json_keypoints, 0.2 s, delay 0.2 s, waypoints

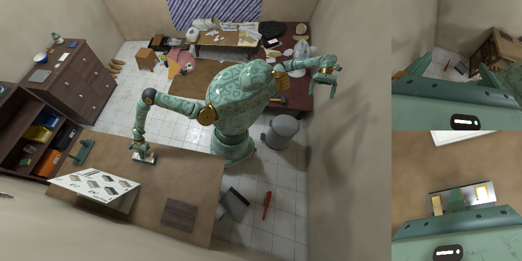R 37 -722 52, 45 -36 -82, -62 -78 0, 0. L 249 450 221, 69 -58 -44, -59 -80 14, 110. Base. Camera 618 -395 1141, -48 7 -87, 40 91 -14
{"right": {"points": [-17.2, -678.7, 149.8, 43.0, -714.3, 51.8, 30.5, -729.9, 51.9]}, "left": {"points": [166.9, 519.5, 273.6, 211.2, 398.2, 229.4, 287.3, 502.1, 211.8]}, "base": [0.0, 0.0, 0.000]}

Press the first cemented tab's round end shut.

{"right": {"points": [-15.2, -680.6, 153.4, 44.4, -714.9, 54.6, 31.9, -730.7, 54.6]}, "left": {"points": [167.7, 519.1, 273.3, 212.1, 397.8, 229.3, 288.3, 501.7, 211.8]}, "base": [0.0, 0.0, -0.001]}
